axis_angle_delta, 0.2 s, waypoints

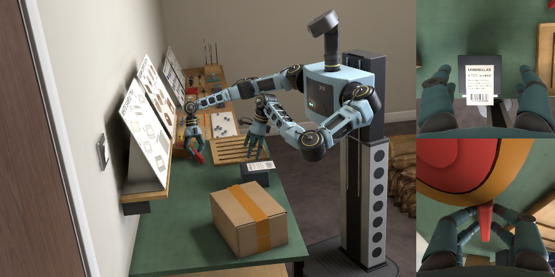R 559 -412 836, 10 36 -93, -99 -2 -12, 16, tips 19 -15 130, 19 17 130, -19 15 130, -19 -17 131. L 423 -56 945, 33 -11 -94, -34 -94 -1, 112, tips 19 65 132, 19 -66 131, -19 -65 131, -19 66 131. Base. Camera 1200 1636 1756, -31 -88 -37, -92 37 -11

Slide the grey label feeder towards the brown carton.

right position: 0.0 0.0 0.0; rotation: -0.88 -0.46 -0.13 0.5; gripper: 0.1; thumb: 0.0 2.0 -1.0; index: 0.0 -2.9 -1.5; middle: 0.0 -2.6 -1.3; ring: 0.0 3.3 -2.0
left position: -0.1 2.2 -2.8; rotation: -0.03 0.24 0.97 2.0; thumb: 0.0 -0.1 0.0; index: 0.0 0.0 0.0; middle: 0.0 0.0 0.0; ring: 0.0 0.0 0.1
base: 0.0 0.0 0.0
